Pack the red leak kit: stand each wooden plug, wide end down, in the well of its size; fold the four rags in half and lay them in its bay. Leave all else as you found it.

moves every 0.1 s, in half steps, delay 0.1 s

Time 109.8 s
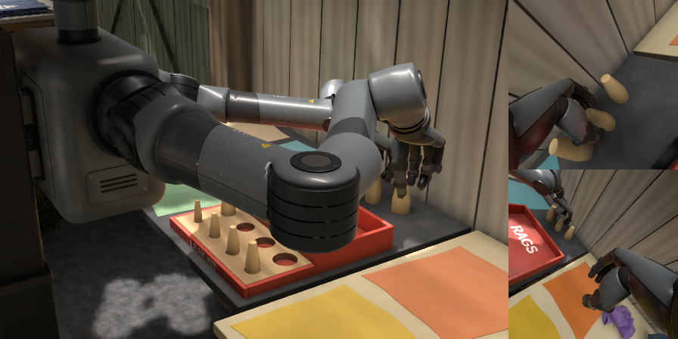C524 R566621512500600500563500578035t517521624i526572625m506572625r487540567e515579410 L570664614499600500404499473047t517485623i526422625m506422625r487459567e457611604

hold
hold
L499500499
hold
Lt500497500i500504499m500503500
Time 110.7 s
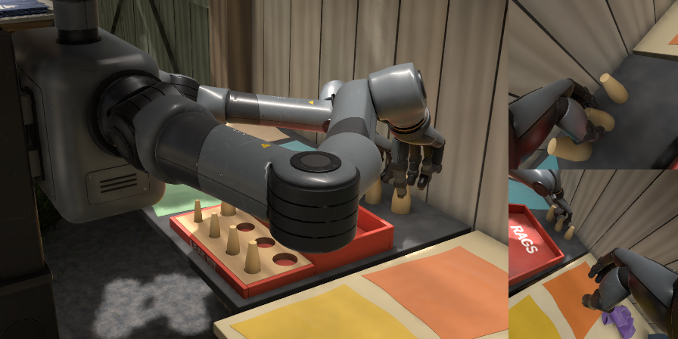C524 R566621512500600500563500578035t517521624i526572625m506572625r487540567e515579410 L570665613499600500404500473037t517481623i526427624m506427624r487459567e457612604

Lt500497500i500504500m500505500
Lt500497500m500505500
Lt500497500i500503500m500505500
Lt500497500i500503500m500505500
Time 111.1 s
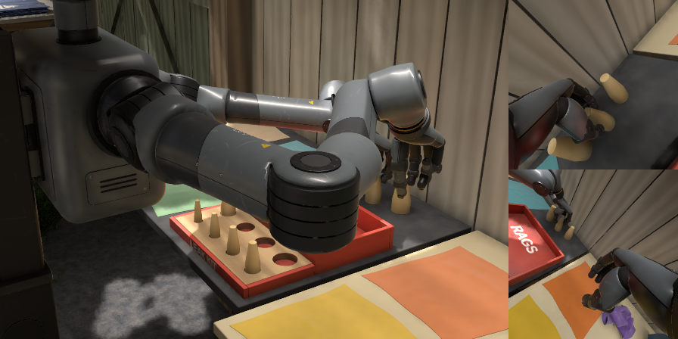C524 R566621512500600500563500578035t517521624i526572625m506572625r487540567e515579410 L570665613499600500404500473029t517477623i526431624m506433625r487459567e457612604

Lt499497500i500503500m500505500
Lt499497500i500503500m500502500
Lt500501500i500504500m500500499
Lt500499500i500499500m500502499
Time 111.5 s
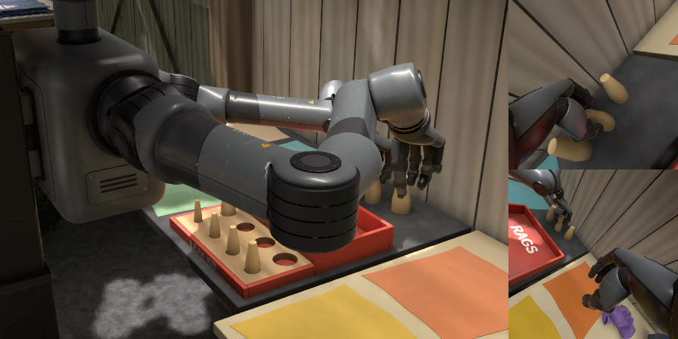C524 R566621512500600500563500578035t517521624i526572625m506572625r487540567e515579410 L570665613499600500404500473024t517476623i525434624m506436625r487459567e457612604

Lt501495499i500501500m500504499r500500499
Lt501491498m500504499r500500497
Li500502499
Li500503499m500505499r500500497
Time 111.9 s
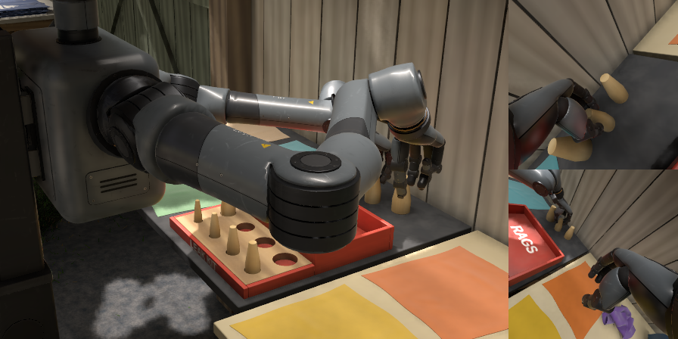C524 R566621512500600500563500578035t517521624i526572625m506572625r487540567e515579410 L570665613499600500404500473023t517474623i525434625m506437625r487459565e457612604

Lt500493499i500504499r500500497
Lr500500497
Lm500505498r500500497
Lt500492499r500500497
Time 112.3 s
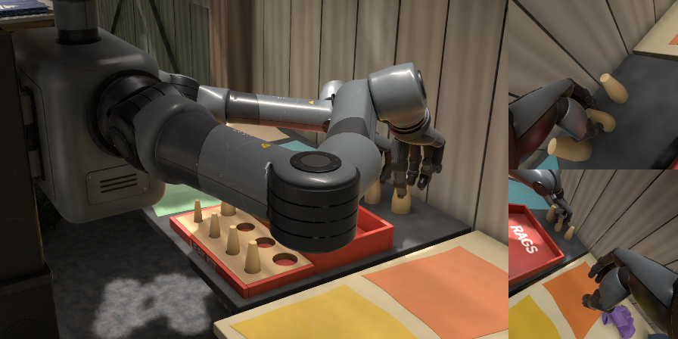C524 R566621512500600500563500578035t517521624i526572625m506572625r487540567e515579410 L570665613499600500404500473022t517474623i525435624m506437625r487459561e457612604

L500498500
L500494500r500499498
L500486500t500491498m500505498r500499498
L499472499e495488513
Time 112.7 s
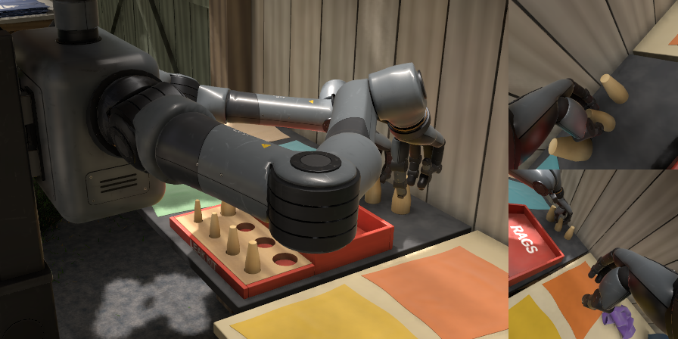C524 R566621512500600500563500578035t517521624i526572625m506572625r487540567e515579410 L570664613499600500404499473022t517474624i525435624m506437625r487459558e457612604

L497458500499502499500r500499499
L497442500m500506498
L493432496500504500500i500504499r500499499
L472434482500510500500t500491498
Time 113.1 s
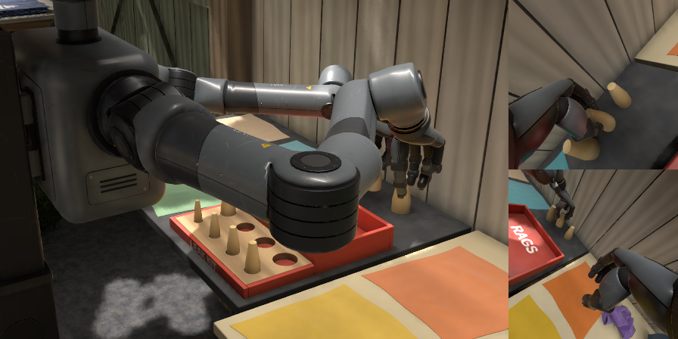C524 R566621512500600500563500578035t517521624i526572625m506572625r487540567e515579410 L570656613500600500404500473022t517474624i525435624m506437625r487458557e456609607

L449448468499518501500t500490498m500506497
L431472461500526503500
L420490455500530503500
L415500453499530501500e427512533
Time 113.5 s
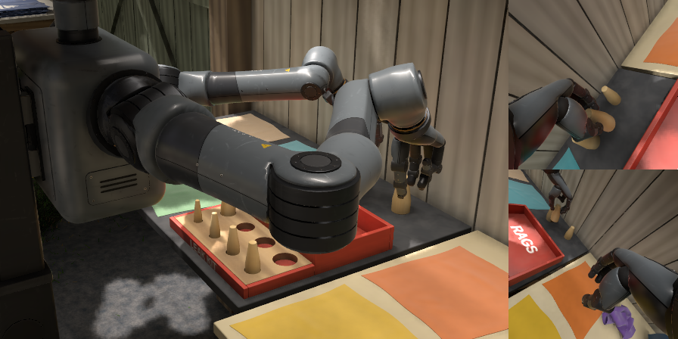C524 R566621512500600501563500578035t517521624i526572625m506572625r487540567e515579410 L558644606500600501401500488022t517474624i525435624m506437625r486457556e448609614

L415502450499530501500e427508530
L415504450499530501500e430506524
L415504450497530503500
L415500450497530503500
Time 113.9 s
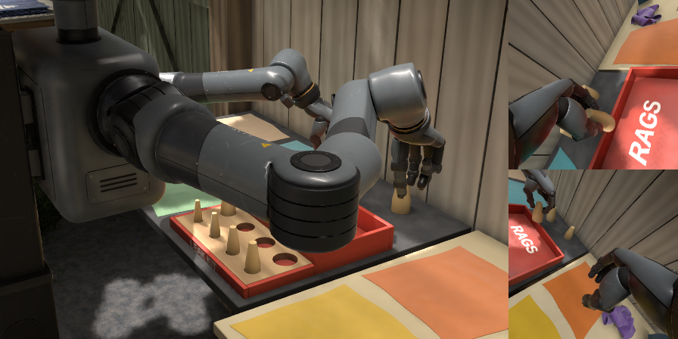C524 R566621512500600501563500578035t517521624i526572625m506572625r487540567e515579410 L540644596501600501401501510022t516474624i525435624m506437625r486457556e432612620

L415500450499530501500
L415502450499532501500
L414502452500532503500
L414502452500530503500
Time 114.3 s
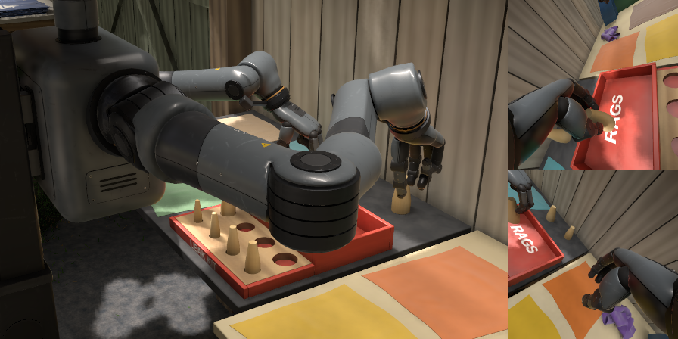C524 R566621512500600501563500578035t517521624i526572625m506572625r487540567e515578410 L522644586501600501405501533022t516474624i525435624m506437625r486457556e417611623

R500500500 L415500450497530503500
L417502452497530503500
L420506455499530501500
L435524462500524503500
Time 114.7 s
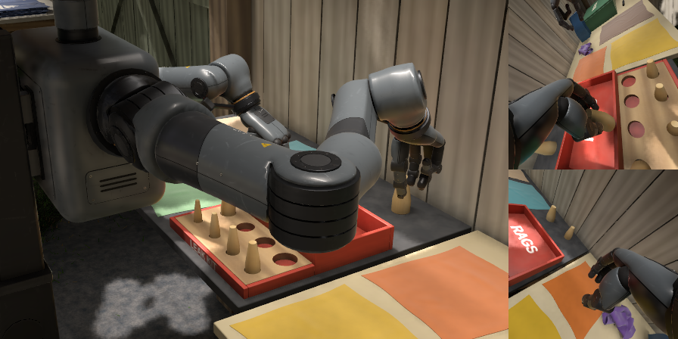C524 R566621512500600500563500578035t517521624i526572625m506572625r487540567e515579410 L503644575500600501415500553022t516474624i525435624m506437625r486457556e404608625

L453544473500518503500
L475550485501512501500
L489546494501506501500
L496534498501504501500
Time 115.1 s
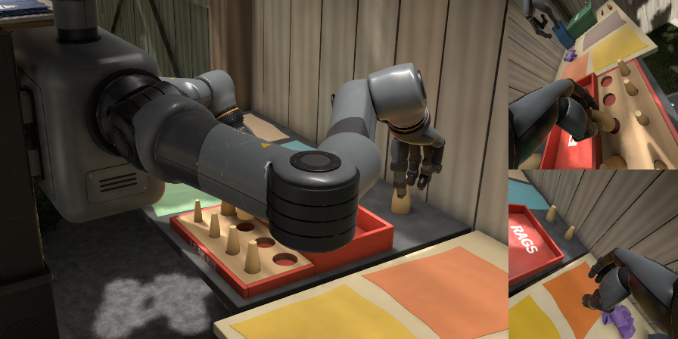C524 R566621512500600500563500578035t517521624i526572625m506572625r487540567e515579410 L495652570500600502422499562022t516474624i525435624m506437625r486457556e397608624

L499520499
L500508500
hold
hold
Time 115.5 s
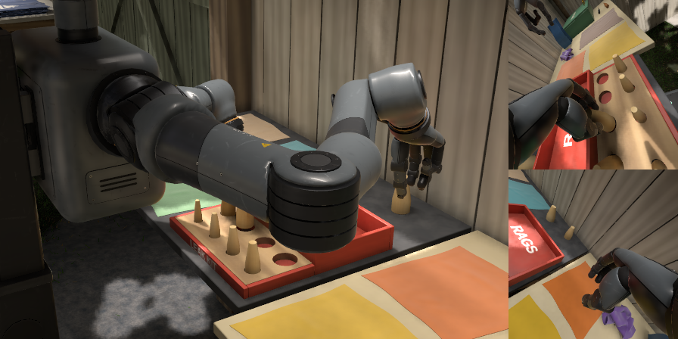C524 R566621512500600500563500578035t517521624i526572625m506572625r487540567e515579410 L495656570500600502423498563022t516474624i525435624m506437625r486457556e396610623

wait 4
L500502500
L500504500t502490498m500506498
L500506500
L500506500
L500506500
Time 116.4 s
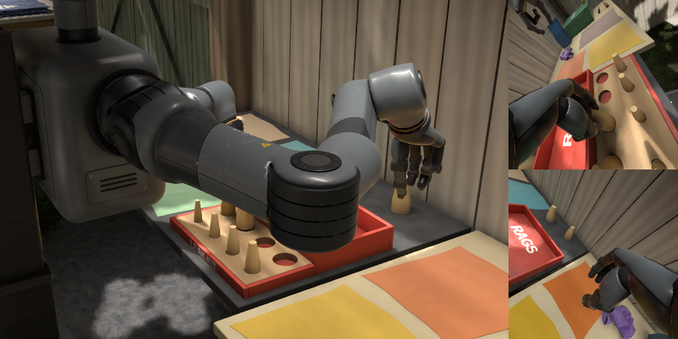C524 R566621512500600500563500578035t517521624i526572625m506572625r487540567e515579410 L495657570499600502423498563022t517474624i525435624m506437625r486457556e396610623

L500506500
L500506500
hold
L500502500
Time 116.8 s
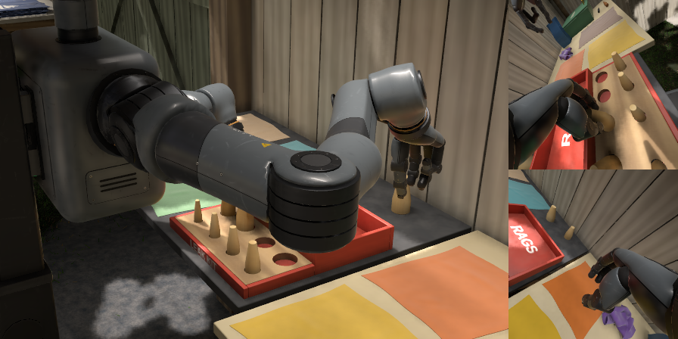C524 R566621512500600500563500578035t517521624i526572625m506572625r487540567e515579410 L495659570499600502423498563022t518474624i525435624m506437625r486457556e396610623

hold
Lt500490498
hold
hold
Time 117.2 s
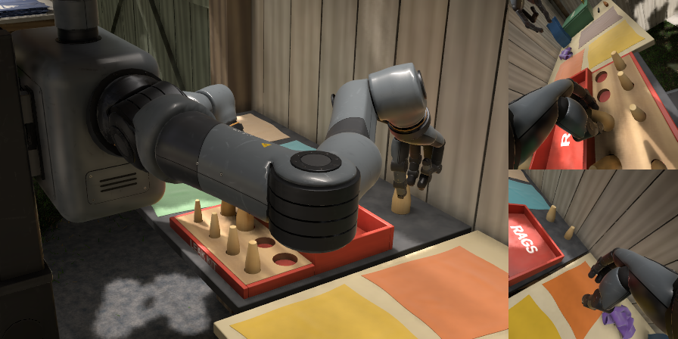C524 R566621512500600500563500578035t517521624i526572625m506572625r487540567e515579410 L495659570499600502423498563022t518474624i525435624m506437625r486457556e396611623

L500502500
L500506500
L500508500
L500508500
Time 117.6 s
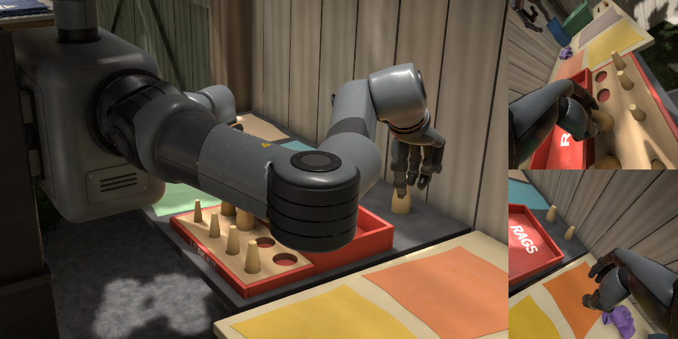C524 R566621512500600500563500578035t517521624i526572625m506572625r487540567e515579410 L495659570499600502423498563022t517474624i525435624m506437625r486457556e396611622

L500508500
L500508500
hold
hold
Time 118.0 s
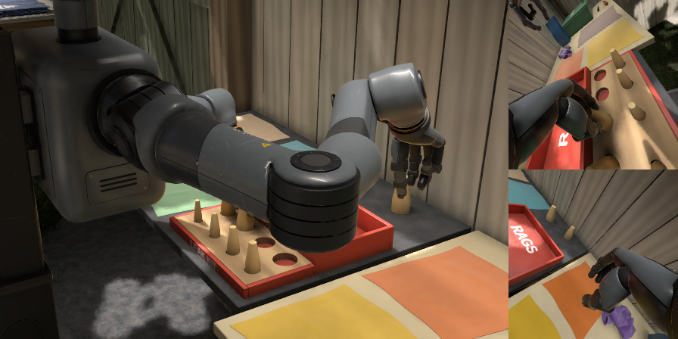C524 R566621512500600500563500578035t517521624i526572625m506572625r487540567e515579410 L495661570499600502423498563022t517474624i525435624m506437625r486457556e396612622

hold
Lt500495499i500502500m500503499
Lt500499500i500501500m500501500
Lt500501500i500499500m500499500
Lt500502500i500498500m500498500
Lt500502500i500497500m500497500
Lt500503500i500497500m500497500
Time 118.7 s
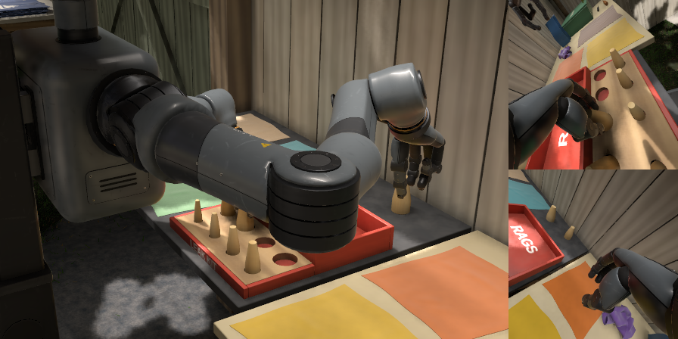C524 R566621512500600500563500578035t517521624i526572625m506572625r487540567e515579410 L495661570499600502423498563026t517476624i525433625m506435625r486457556e396612622

Lt500507500i501492500m500489500r500501504
Lt500511500i501488500m500486499r500501505
Lt500508500r500501505
Lr500501505
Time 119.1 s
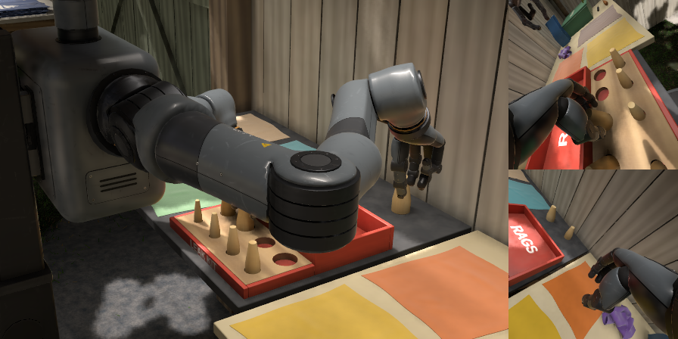C524 R566621512500600500563500578035t517521624i526572625m506572625r487540567e515579410 L495661570499600502423498563041t517483624i526425625m506425625r487458559e396612622

Lr500501505
Lr500501504
hold
Lr500500501
hold
